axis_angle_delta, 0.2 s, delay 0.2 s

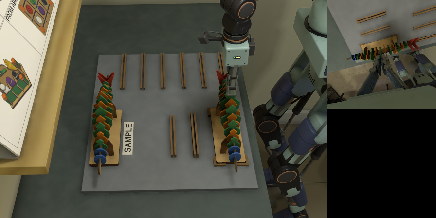R 393 234 209, -4 0 -100, -9 -100 1, 3. Base. Camera 672 1150 1097, -6 -69 -72, -99 10 -1

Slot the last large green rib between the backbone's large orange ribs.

position: 0.0 0.0 -1.2; gripper: 0.0
